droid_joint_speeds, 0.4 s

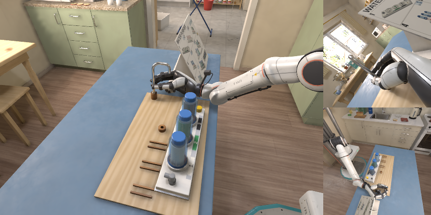R joints 44 51 87 118 63 -82, 788 -412 91, 88 47 -8, 48 -88 1, 9, tips 21 52 177, 34 83 178, 9 82 178, -14 57 94, -30 56 85. Torso joints 366. Base. Camera 543 294 606, 22 -72 -66, -96 -28 -2

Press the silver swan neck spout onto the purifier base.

[0.00, 0.00, 0.00, 0.00, 0.00, 0.00, 1.00, 0.005, 0.039, -0.015, -0.003, -0.015, -0.006, -0.002, -0.013, -0.010, 0.000, 0.000, -0.011, 0.001, 0.002, -0.009, 0.000, 0.000, 0.000, 0.000]
